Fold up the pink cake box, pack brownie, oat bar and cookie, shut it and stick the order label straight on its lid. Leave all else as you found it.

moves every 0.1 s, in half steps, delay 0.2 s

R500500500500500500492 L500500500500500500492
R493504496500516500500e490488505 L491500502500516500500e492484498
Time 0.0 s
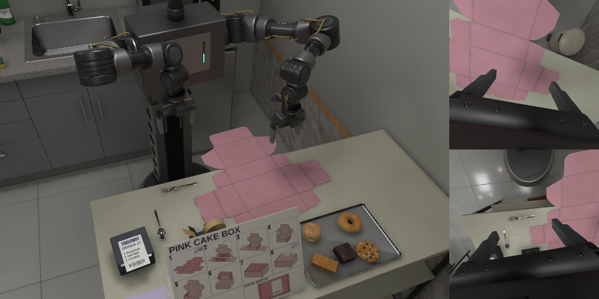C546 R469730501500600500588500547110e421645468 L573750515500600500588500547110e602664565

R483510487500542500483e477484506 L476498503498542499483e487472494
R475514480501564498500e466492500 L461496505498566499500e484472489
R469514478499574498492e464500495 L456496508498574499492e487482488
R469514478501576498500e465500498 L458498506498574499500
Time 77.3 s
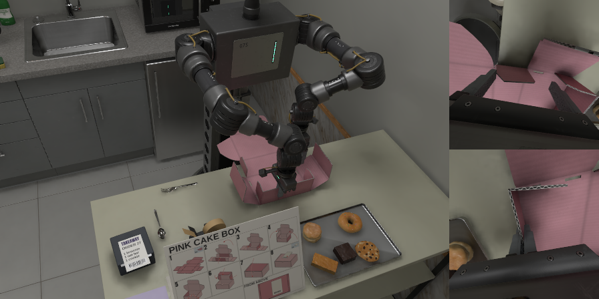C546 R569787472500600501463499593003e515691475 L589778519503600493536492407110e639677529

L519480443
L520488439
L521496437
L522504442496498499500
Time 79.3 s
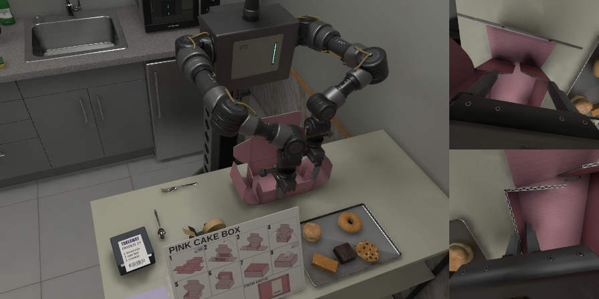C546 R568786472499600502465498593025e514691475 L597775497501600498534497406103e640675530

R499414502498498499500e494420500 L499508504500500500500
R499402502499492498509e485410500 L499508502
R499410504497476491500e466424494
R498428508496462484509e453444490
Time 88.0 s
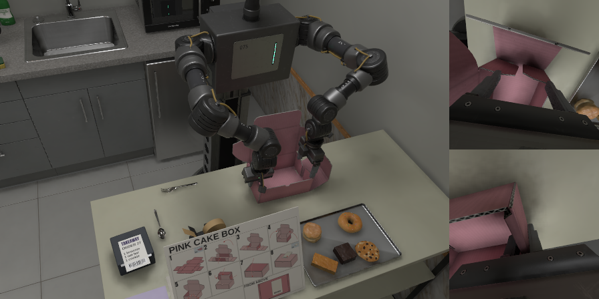C546 R544790487492596528405501469016e499688469 L596775499499600501534501406092e640675529

R501500498500500500500 L501500498500500500500
hold
hold
hold
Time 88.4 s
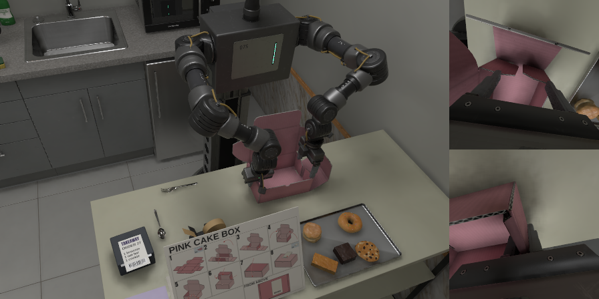C546 R544790487492596528405501469016e499688469 L596775498500600500534500406092e640675529

hold
hold
hold
hold
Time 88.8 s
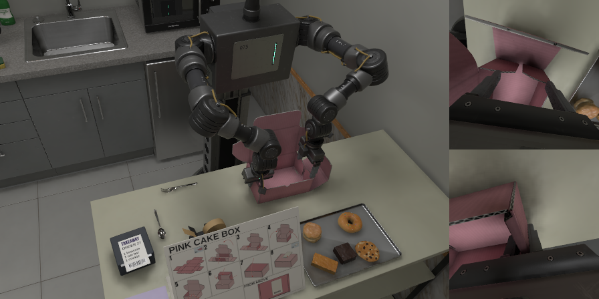C546 R544790487492596528405501469016e499687469 L596775498500600500534500406092e640675529

R496504501 L499504502
R494506500501500502500 L501506502
R494508500 L501508502
L501510502
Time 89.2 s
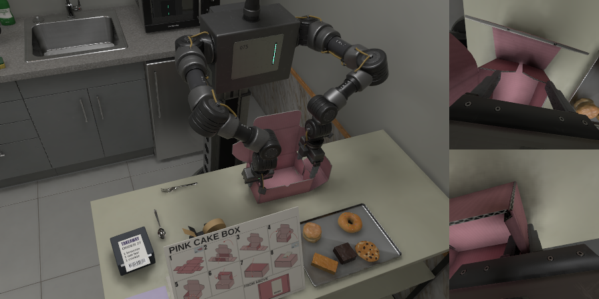C546 R543790487491596528405501469016e499688469 L596775498499600500534500406092e640675529

hold
hold
R496502499499500502484
hold
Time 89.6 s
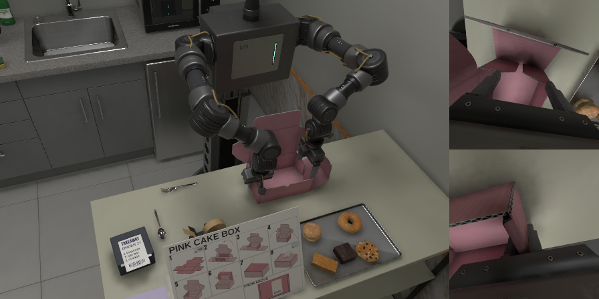C546 R543791487491596528405500469016e499688469 L596775498499600500534500406092e640675529

hold
hold
hold
hold
